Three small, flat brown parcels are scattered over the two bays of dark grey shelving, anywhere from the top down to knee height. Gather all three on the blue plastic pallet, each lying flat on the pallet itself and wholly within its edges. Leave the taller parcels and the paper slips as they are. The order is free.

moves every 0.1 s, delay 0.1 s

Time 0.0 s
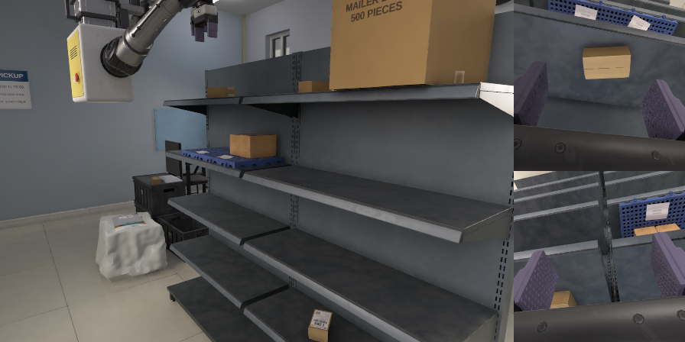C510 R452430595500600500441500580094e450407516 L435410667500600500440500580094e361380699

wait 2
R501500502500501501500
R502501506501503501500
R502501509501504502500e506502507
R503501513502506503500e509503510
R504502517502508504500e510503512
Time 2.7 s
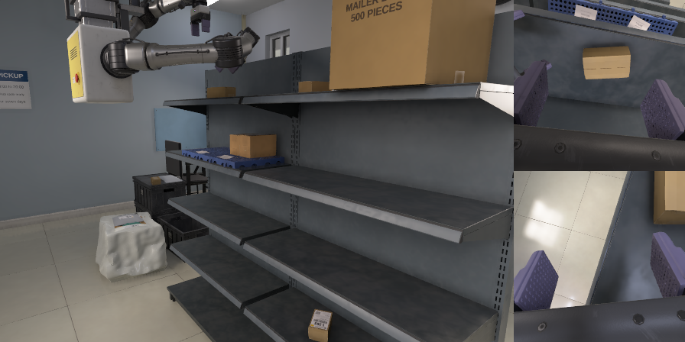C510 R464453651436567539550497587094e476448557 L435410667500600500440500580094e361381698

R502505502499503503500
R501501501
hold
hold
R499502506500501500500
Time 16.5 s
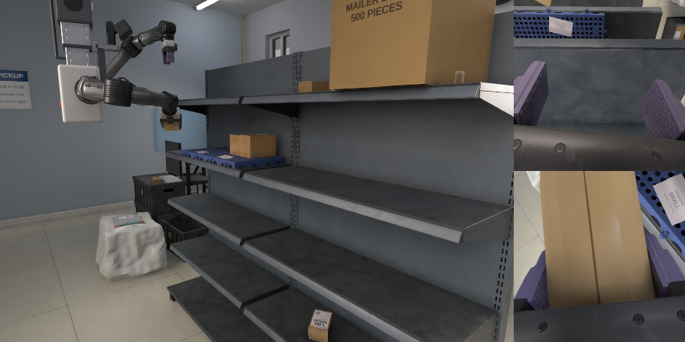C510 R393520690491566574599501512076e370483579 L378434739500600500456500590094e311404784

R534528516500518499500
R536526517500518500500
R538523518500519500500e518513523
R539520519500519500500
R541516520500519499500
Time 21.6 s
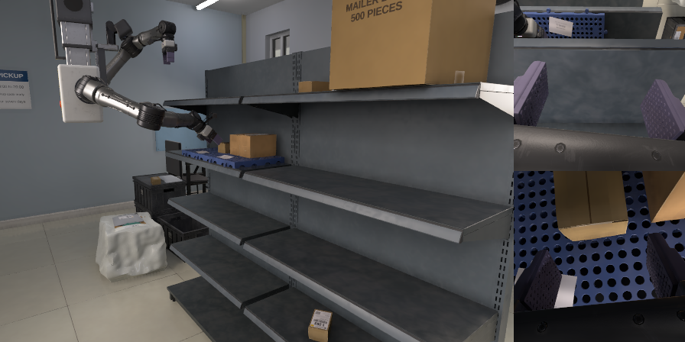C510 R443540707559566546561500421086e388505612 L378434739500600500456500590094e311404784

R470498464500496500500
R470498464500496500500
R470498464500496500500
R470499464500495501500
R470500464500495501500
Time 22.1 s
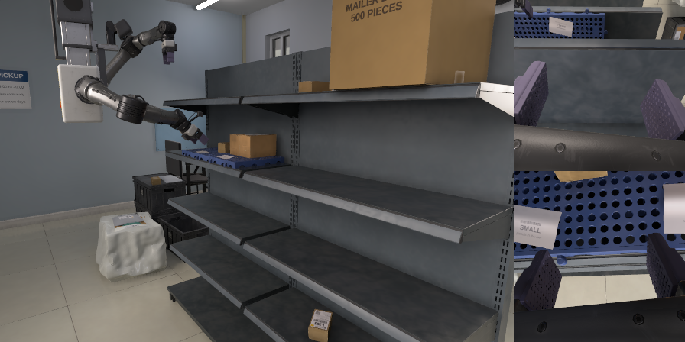C510 R427539687556566550567500426086e377497590 L378434739500600500456500590094e311404784

R474500469500496500500
R485500483
hold
hold
hold
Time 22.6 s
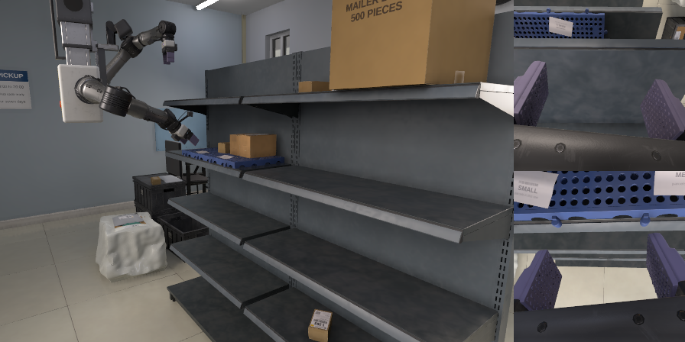C510 R418539677554566553570500429086e367490577 L378434739500600500456500590094e311404784

R499501498
R497500496
R495500493
R493500491500499500500
R494500493
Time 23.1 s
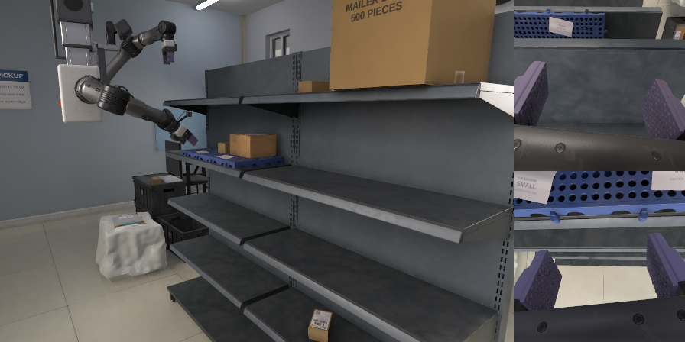C510 R417539675553566553570500429086e365488576 L378434739500600500456500590094e311404784

R497500495
hold
hold
hold
R500500500 B501498500
B502492500
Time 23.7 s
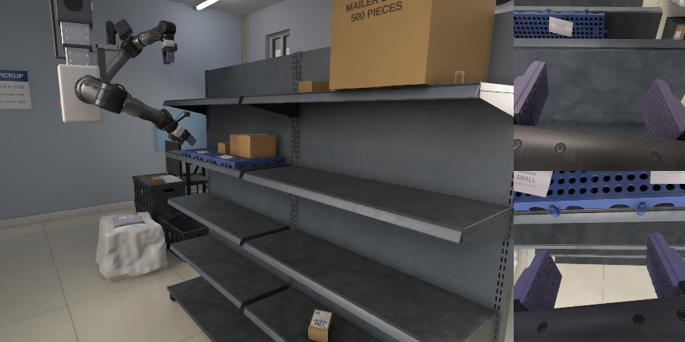C510 R415539673553566553571500429086e364487574 L378434739500600500456500590094e311404784

B503483500
B505474500
B506465500
B507457500
R500500498499499501500 B509451500
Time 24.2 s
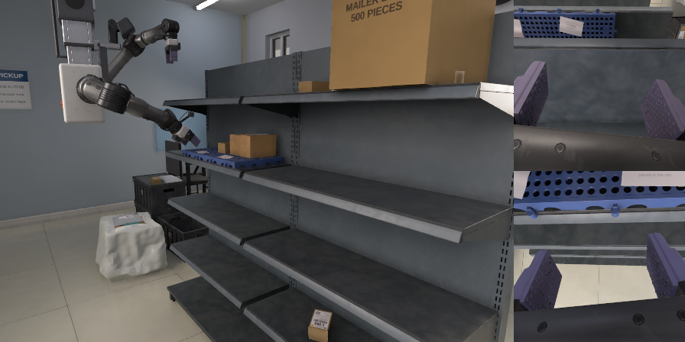C510 R423539662553566553571500429086e370487566 L385434728500600500456500590094e318404775

B511445500
R501499500500500500500 B511441500
B511437500
B512434500
R500500500 B512432500
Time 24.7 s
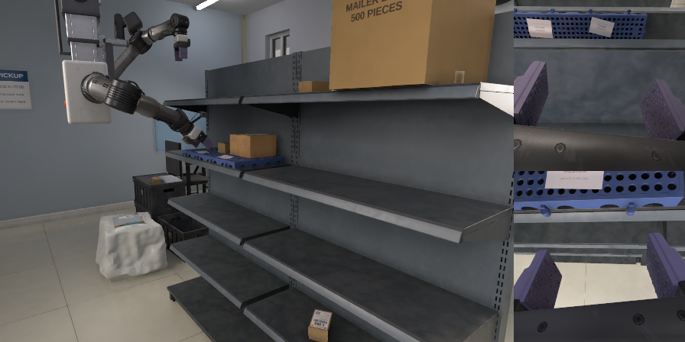C510 R442539636552567553571500430086e389487540 L405434702500600500456500590094e336404750

B512433500
B513434500
B512437500
B510440500
B510444500
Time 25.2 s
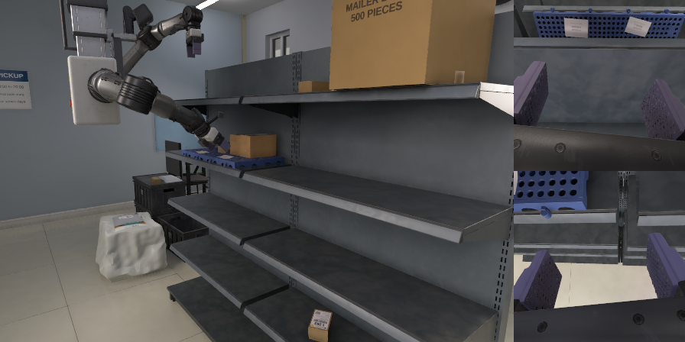C510 R464539606552566553571500430086e411487510 L427434672500600500456500590094e358404720

B510450500
B508457500
B506464500
B505472500
B504480500
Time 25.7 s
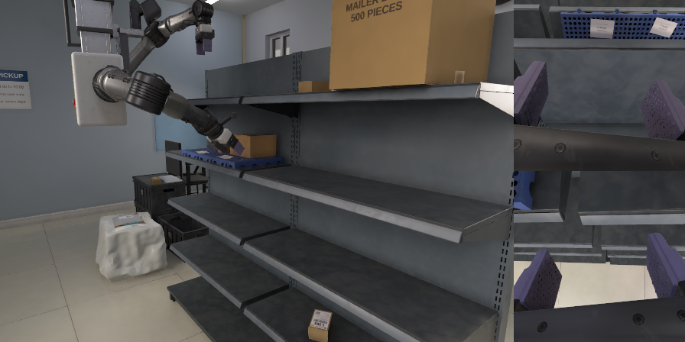C510 R479539586552567553571500430086e426487489 L441434652500600500456500590094e374404698

B502489500
hold
hold
hold
hold
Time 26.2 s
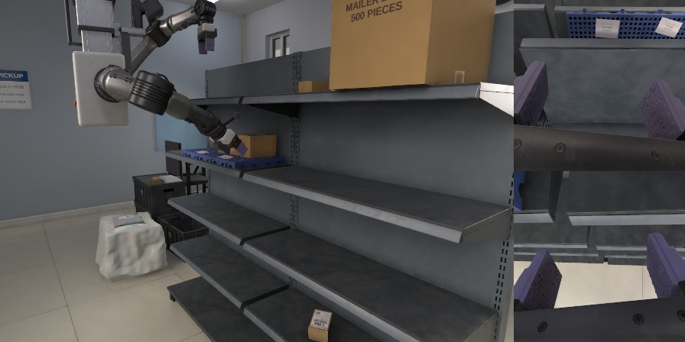C510 R481539583552567553571500430086e430487484 L444434649500600500456500590094e378404694

hold
hold
R502494497500500500508
R504486494
R508474489500501500500
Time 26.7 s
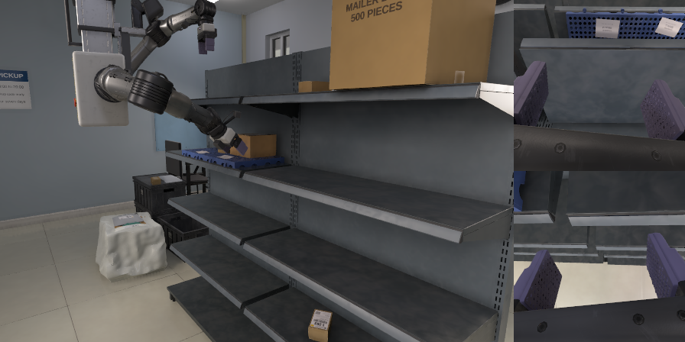C510 R482537582552567553571500430086e430486484 L444434649500600500456500590094e377404694

R512464485500502500500
R516458484500502500500
R517456484500502500500
R519455485500502500500
R521455487500502500500
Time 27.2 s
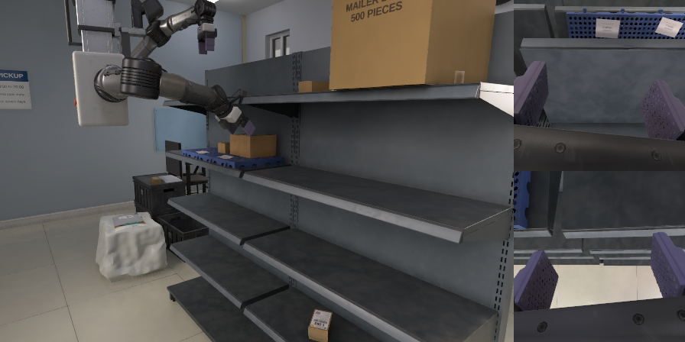C510 R490516574554567551569500427094e425478480 L444434649500600500456500590094e378404694

R522455490501502500500
R523455492500503499500
R526457495500503499500
R529457498500502500500
R531459502500503500500
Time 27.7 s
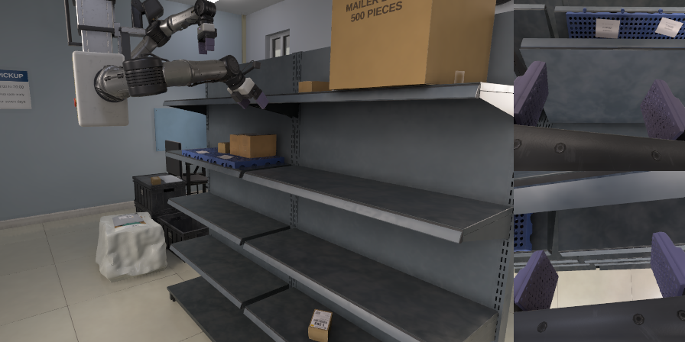C510 R503491569557566549566500424094e427476482 L444434649500600500456500590094e378404694

R532461506e529503523
R534465511500503499500e533500530
R536467515500504499500e534499534
R537472520500504500500
R538476523500503500500
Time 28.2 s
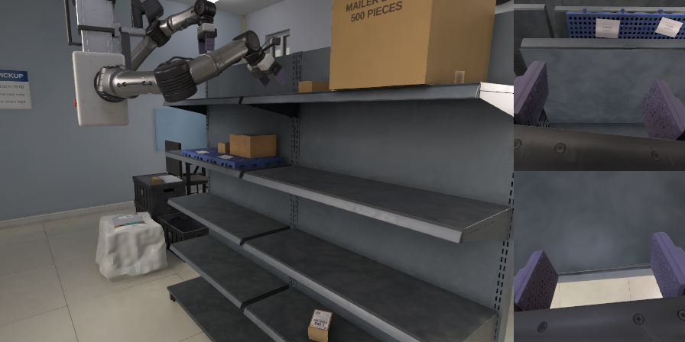C510 R521471575559566546561500421094e444478496 L444434649500600500456500590094e378404694

R538481527500503499500
R538485531500503499500
R538490533500503499500
R537492534500503499500
R532496532500503499500
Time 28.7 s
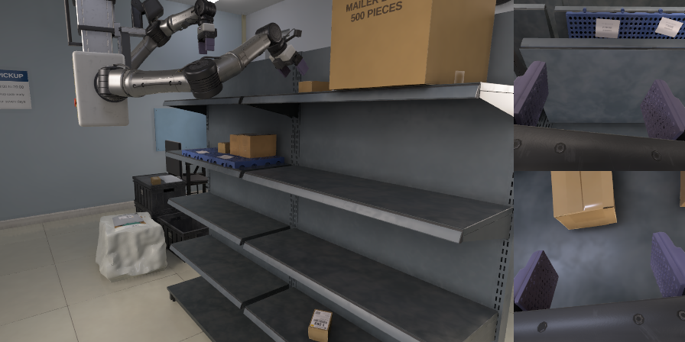C510 R542462591561566543558500418094e460474521 L444434649500600500456500590094e377404694

R527498529
R519500520500502499500
R512501512
R506502505
hold
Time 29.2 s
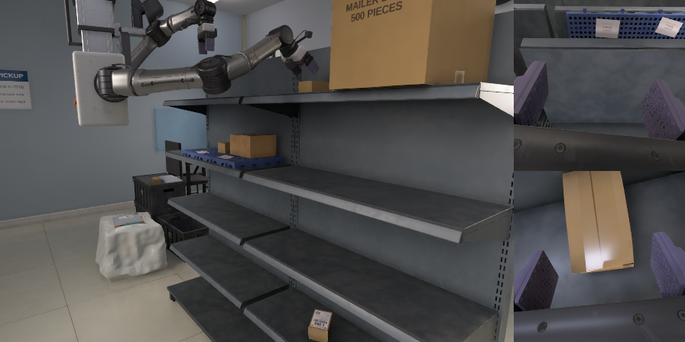C510 R553461602563566542555500417094e466469540 L444434649500600500456500590094e378404694

hold
hold
R503507502
R505514504
R508522507
R510526508
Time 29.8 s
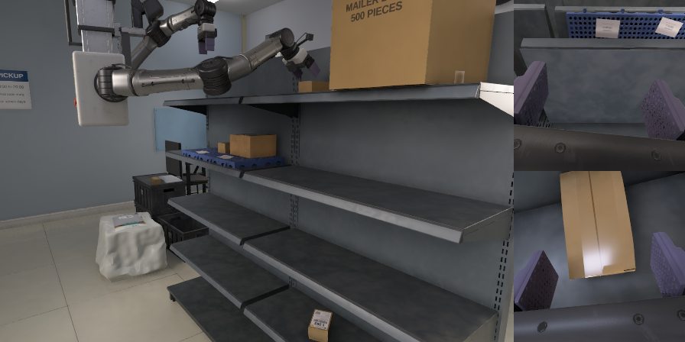C510 R554464603563566541555500417094e466471541 L444434649500600500456500590094e378404694

R509525507
R507521505
R505514504500499501500
R503509503
R502504501
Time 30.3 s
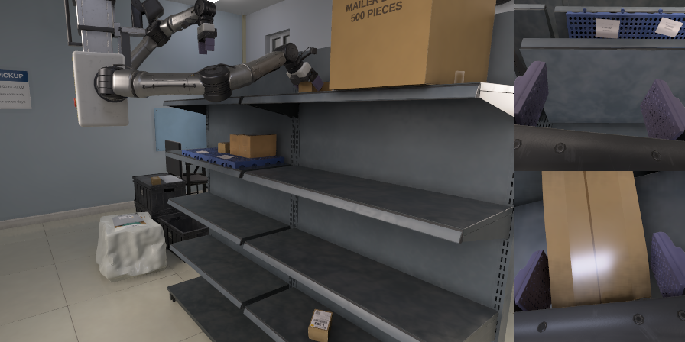C510 R558476607562566542556500417094e467476544 L444434649500600500456500590094e378404694

hold
hold
R500499500500500500495
hold
hold
hold
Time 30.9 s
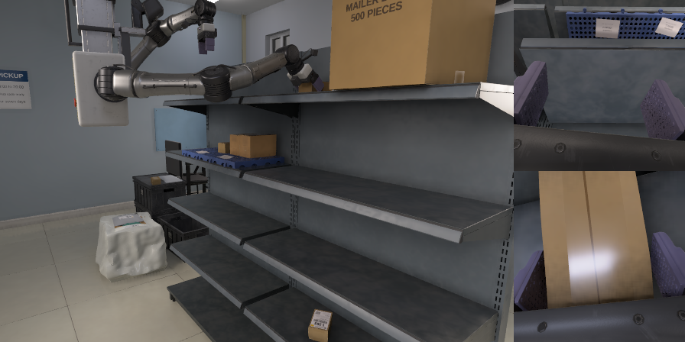C510 R559477607562566542556500417094e467476545 L444434649500600500456500590094e378404694

hold
R500500500500500500495
hold
R500500500500500500495
hold
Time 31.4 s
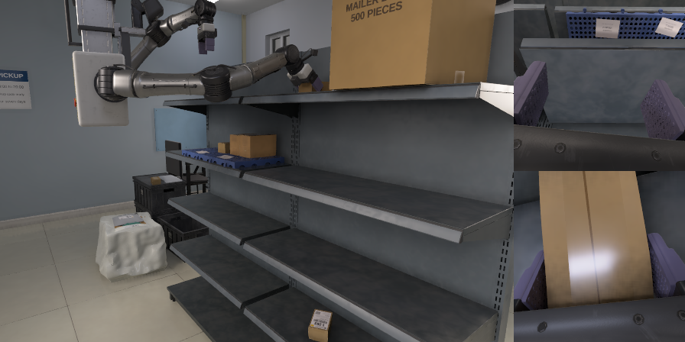C510 R559477607562566542556500417080e467476545 L444434649500600500456500590094e378404694

R500500500500500500495
hold
hold
R499499500500500500495
R498495499
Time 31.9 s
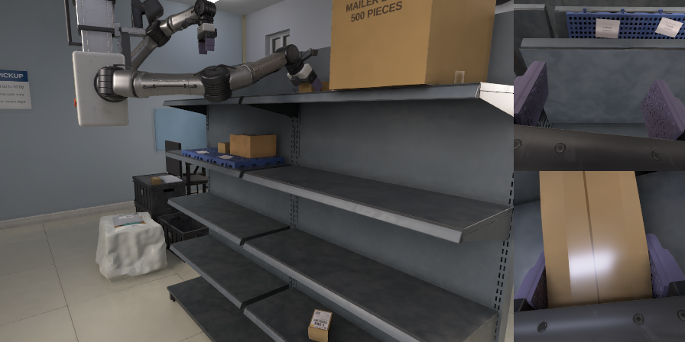C510 R559477607562566542556500417076e467476545 L444434649500600500456500590094e378404694

R497489498
R495479496
R492473494
R493476495
R495484497
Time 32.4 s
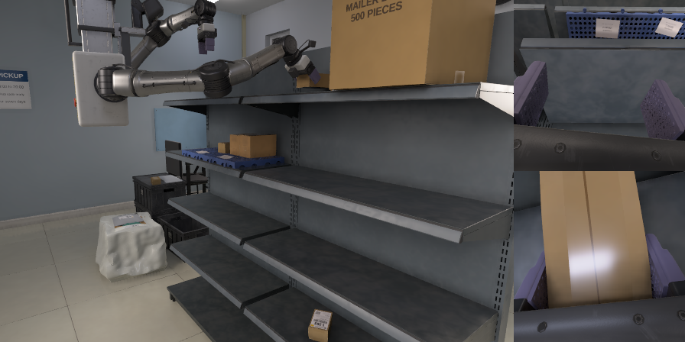C510 R556468605562566542556500417076e467472543 L444434649500600500456500590094e377404694

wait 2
R500500500
R500499500
hold
R500499500501500499500
R497500499501499499500 L499499503499500499500
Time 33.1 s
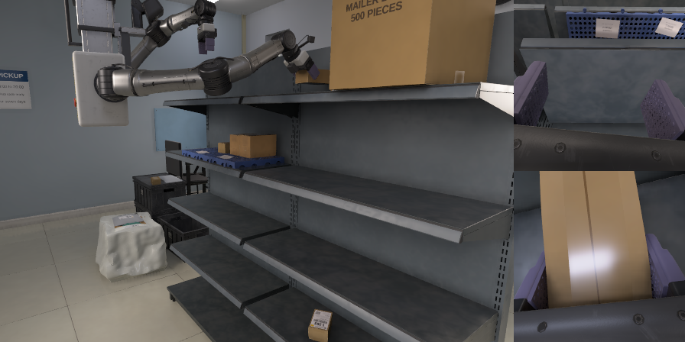C510 R555465604562566542556500417076e467470543 L444434649500600500456500590094e377404694

R492500495500497499500 L497498509498501498500
R482499490500493499500 L492497518496502495500
R471499485500489500500 L487495528493503491500
R463501481500486500500 L481494535490504489500e464505549
R458500479500484500500 L475494537489505488500e458509552
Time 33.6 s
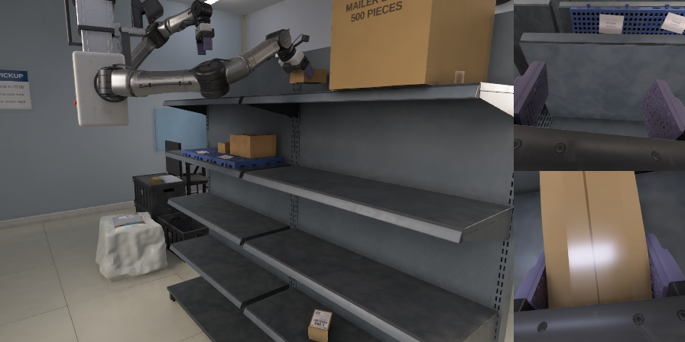C510 R547465600559565548564500423076e464474533 L441432657508599493459509591094e371404705

R456501477500483500500 L470495536489505488500e455515552
R456501477500483501500 L467496533489505488500e454520549
R455500478500483501500 L463497529490505488500e452524545
R455500478500483500500 L460499526490505489500e452527540
R455500478500482500500 L458500522490505489500e451531536
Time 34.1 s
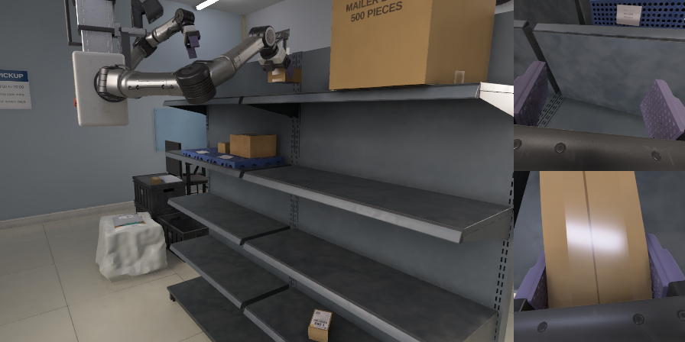C510 R524465589541565563584500446076e455478511 L424430675529591472473536589094e346413732

R455500478500483500500 L457501519490504490500e451533531
R455500478500483500500 L455502517491504490500e452535526
R455500477500483501500 L454503515492504490500e452537521
R454500478500483501500 L454504512492504491500e454538516
R454500478500483500500 L453504510492504492500e455540512
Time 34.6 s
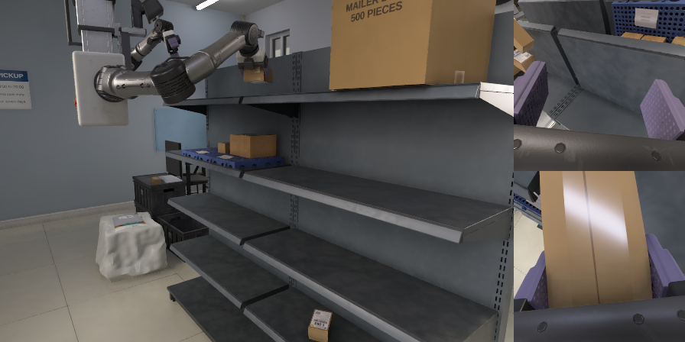C510 R499465577520565573597499475076e441478493 L399431686544577454490555583094e319432748

R457500479501484500500 L452504508492504492500e456541508
R462500481501485501500 L452505507492504492500
R470500485500488501500 L452506505493503492500
R480499491500492500500 L452506504493503493500
R489499495500496500500 L454506503494503494500
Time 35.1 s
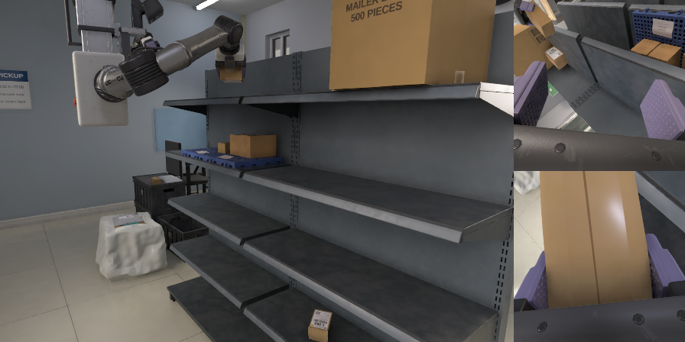C510 R477466566499565576600499502076e426473481 L373433690553561440506567574094e294456752

L459505502495503494500
L468504501496503496500
L479503500497502498500
L489501500498501499500
hold
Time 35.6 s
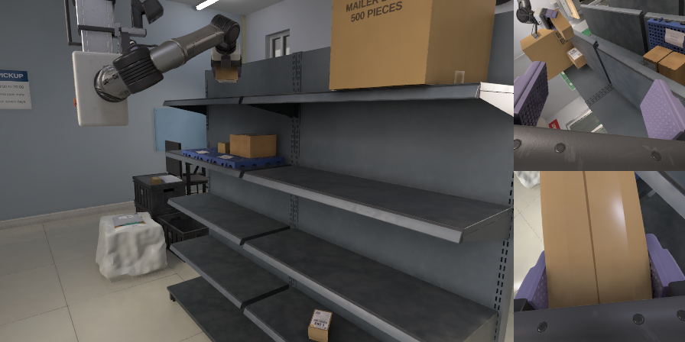C510 R475466565496566575600499506076e424472479 L353436691555549433516573567094e281475748

hold
hold
hold
B500501500
B499504500
B498511500
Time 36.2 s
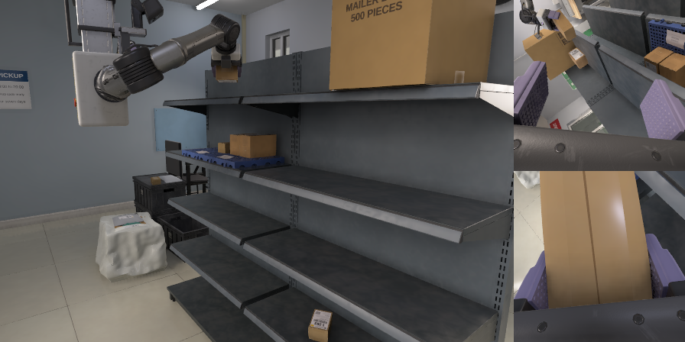C510 R475465565496565575600499506076e424472479 L352436691555549432516573566094e280476748

B497519500
B495527500
B494534499
B493540499
B491546500
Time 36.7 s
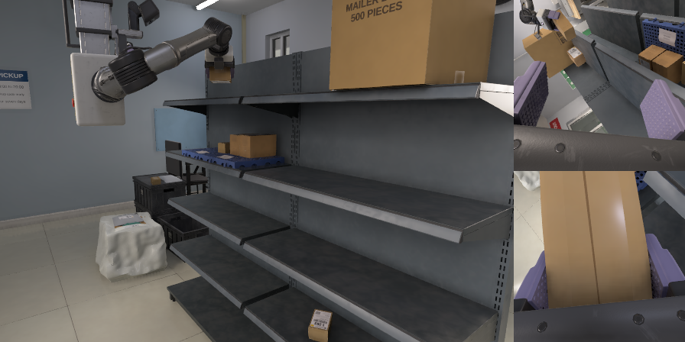C510 R466465576496566575600499505076e417472489 L344436702555549432516573566094e273476758

B490552500
B490557499
B489561499
B488564499
B487567499
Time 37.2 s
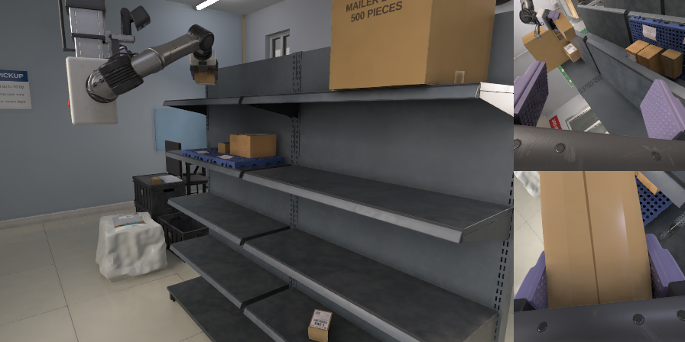C510 R448465601496566575600499505076e399472513 L326436727555549432516573566094e256476782

B487569499
B488569500
B487568500
B487567499
B488566499
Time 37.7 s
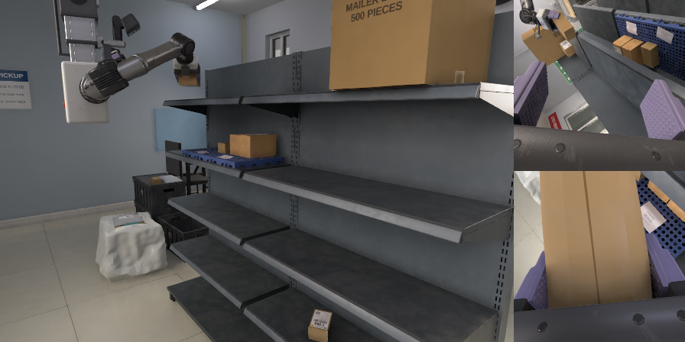C510 R425466632496566575600499505076e376472543 L303436758555549432516573566094e233476813

B488563499
B488559500
B490555500
B491550499
B491544499
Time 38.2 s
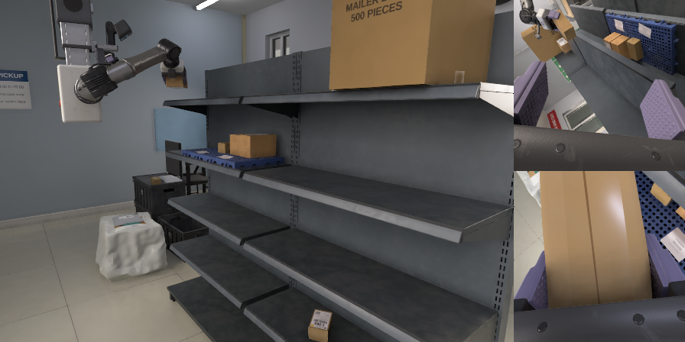C510 R405466659497565576600499505076e355472571 L283436785555549432517573566094e213476841

B493537500
B494531500
R501499499 B495524500
B497516500
B499508500
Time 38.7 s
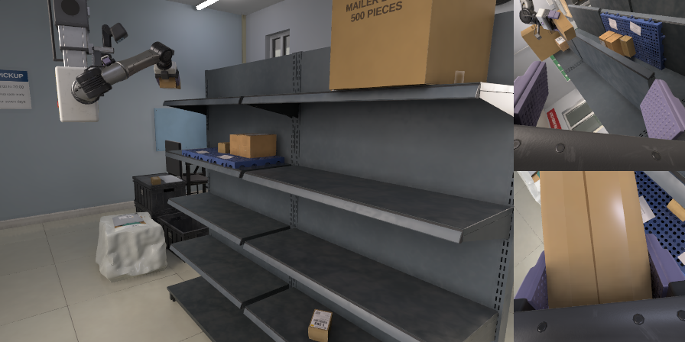C510 R394466673497565576600500505076e343472587 L273436800555549432517573566094e202476857

hold
hold
hold
hold
hold
R499506502
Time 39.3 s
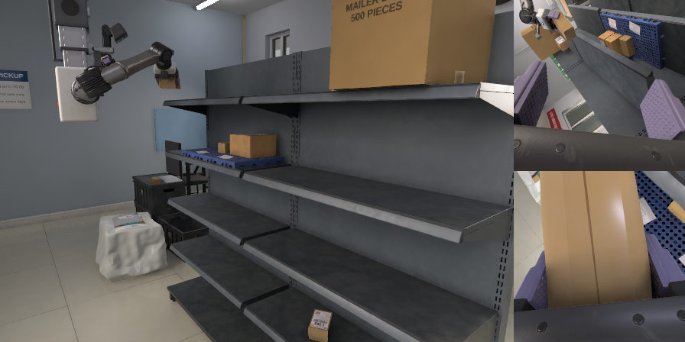C510 R394466674497565576600499505076e342472588 L272436800555549432517573566094e201476858

R498515506
R496528511500501501500
R495539515
R494546518500502500500
R493549519500503500500
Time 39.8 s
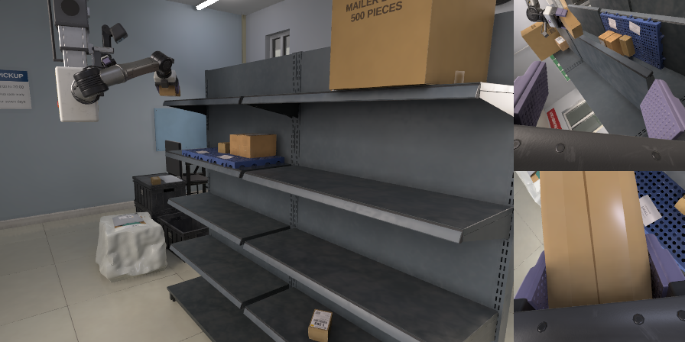C510 R392477678497566575600500504076e340472587 L272436801555549432517573566094e201476858

R494549519500504500500
R496549520500505500500
R499549523500505500500
R502547524500506500500
R506545526501508500500
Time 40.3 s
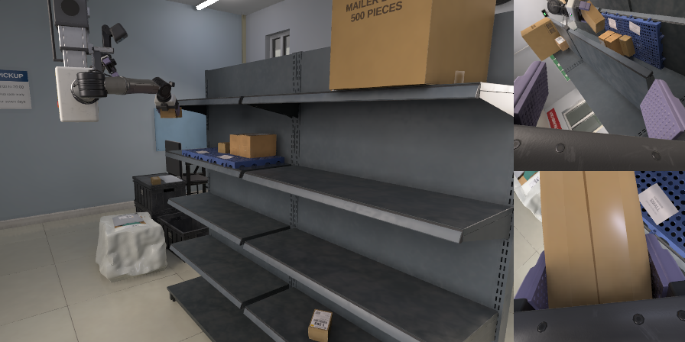C510 R390505690503566575600500496076e341475588 L272436801555549432517573566094e201476859

R509544528501509500500
R515542530500510500500
R520539531500512500500
R526535532500514500500e525530529
R530530533500515499500e524531533
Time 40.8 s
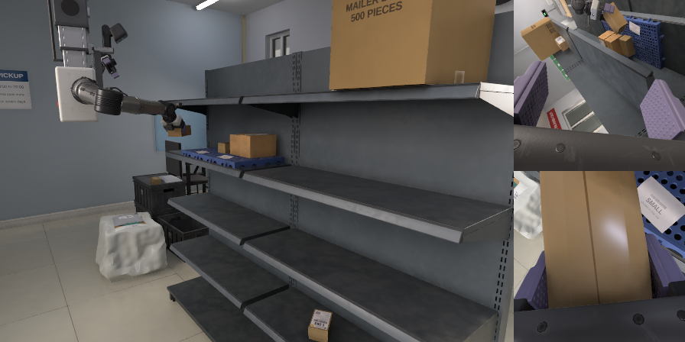C510 R396529706516565574598501478076e353492598 L272436801555549432517573566094e201476858

R536523534500516499500
R539519534500517500500
R542514533500517500500
R544510531500518500500
R546506530500518500500
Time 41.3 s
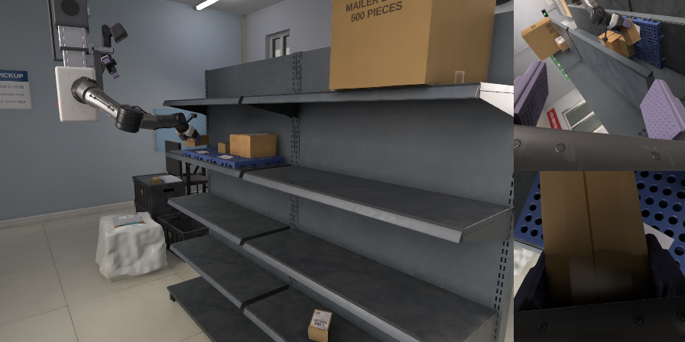C510 R415542724537565566587501451076e365509619 L272436801555549432517573566094e201476858

R548502530500518499500e518515550
R547498528499518499500e517509550
R544498525499518500500e514506548
R533502518500515500500
R522507511500510499500
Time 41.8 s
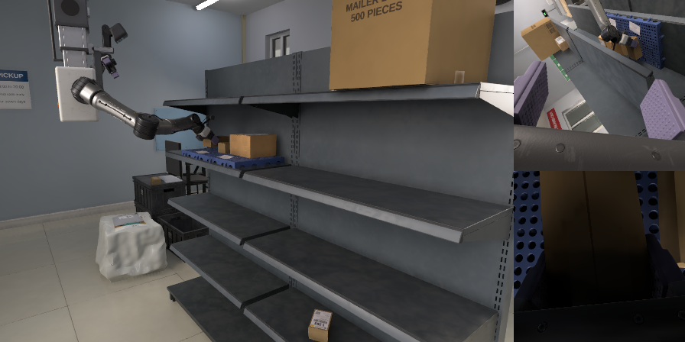C510 R439544740556566550567500426076e373517645 L272436801555549432517573566094e201476858

R512509504500506499500
R506507501
R502504500
hold
hold
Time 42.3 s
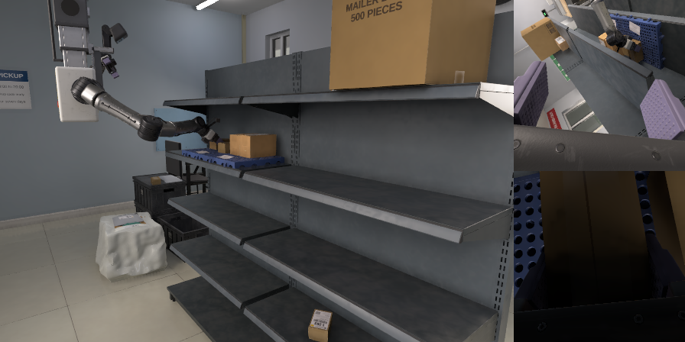C510 R445548743561565545559500419076e374519653 L272436801555549432517573566094e201476859

hold
hold
hold
R501499499
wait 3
R500500500
R500502500
R500503500
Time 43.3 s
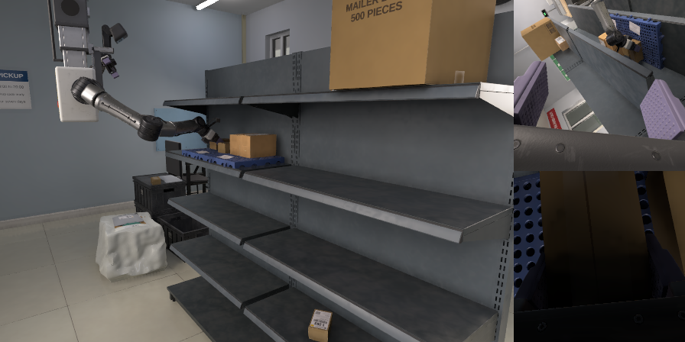C510 R445548743561565545559500419076e374519653 L272436801555549432517573566094e201476858

R500504500
R500504500
R500504500
R500503500
R500503500
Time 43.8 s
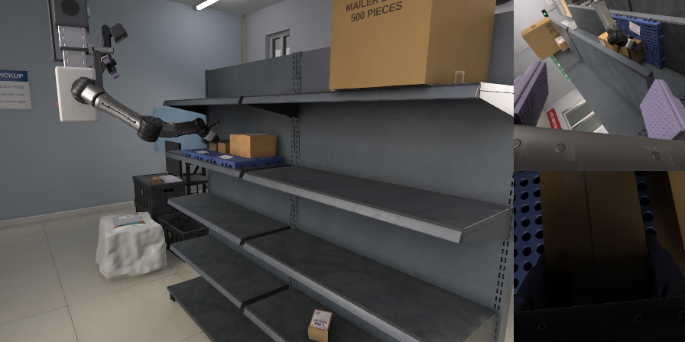C510 R445550743561565545559500419076e374520653 L272436801555549432517573566094e201476858

R500503500
R500504500
R500506500
R500500500
hold
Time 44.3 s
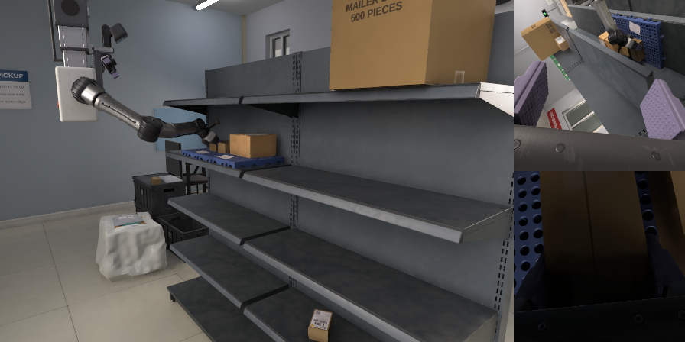C510 R446551743561566544559500419076e373521653 L272436801555549432517573566094e201476858

hold
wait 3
R501500500500500500510
hold
hold
R500500500
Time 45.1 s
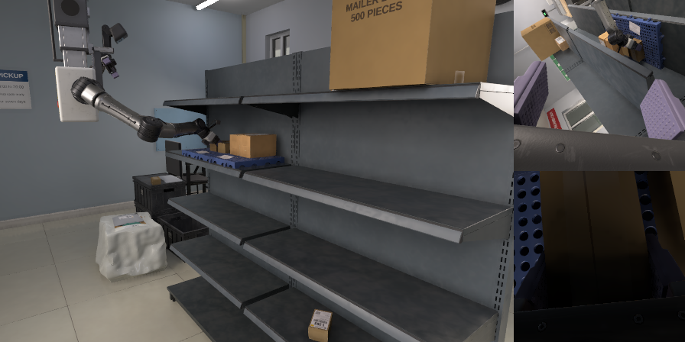C510 R446551743561566544559500419079e373520654 L272436801555549432517573566094e201476858

hold
hold
R498498498
R494494495
R488489491
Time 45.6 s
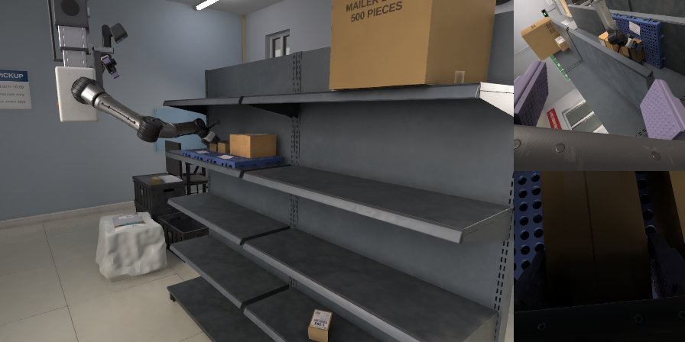C510 R445550742561565545559500419086e373521653 L272436801555549432517573566094e201476858

R479482485
R473479478500499500500
R469484473500497500500
R467489470500496501500
R467495468500495501500
